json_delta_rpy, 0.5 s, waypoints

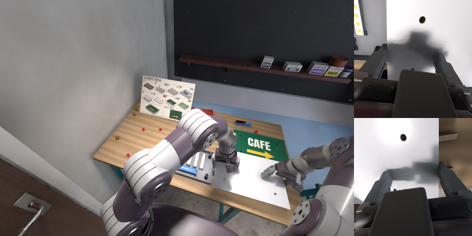R 431 -333 106, 0 17 -98, 2 -98 -17, 94. L 426 -102 102, 0 -18 -98, 2 -98 18, 94. Base. Camera 21 24 790, 68 23 -70, 32 -95 0

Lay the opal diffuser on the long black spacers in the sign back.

{"right": {"position": {"x": 4.7, "y": 124.6, "z": 2.1}, "rotation": {"roll": 1.9, "pitch": 0.5, "yaw": -0.1}}, "left": {"position": {"x": 8.5, "y": 109.7, "z": 4.4}, "rotation": {"roll": -1.1, "pitch": -0.2, "yaw": 0.1}}, "base": {"forward": 0.1, "left": 0.1, "turn_left": 0.0}}
